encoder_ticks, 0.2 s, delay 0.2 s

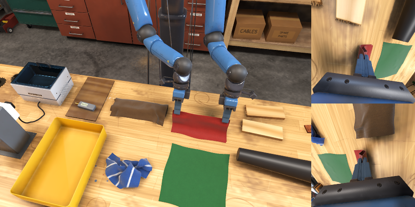R joints -40 25 76 -16 -85 -46, 556 100 959, 39 -4 -92, -92 8 -39, 2. L joints 15 12 96 8 -86 -110, 575 320 959, 38 -3 -92, 92 -9 39, 2. Torso joints 789. Camera 1181 131 1799, -61 -13 -78, -16 99 -4
1596,2334,2913,1864,1083,1526,2,2221,2182,3137,2134,1068,800,2,789

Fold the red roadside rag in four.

1541,2257,2951,1798,1148,1597,0,2256,2082,3182,2174,1176,754,0,789
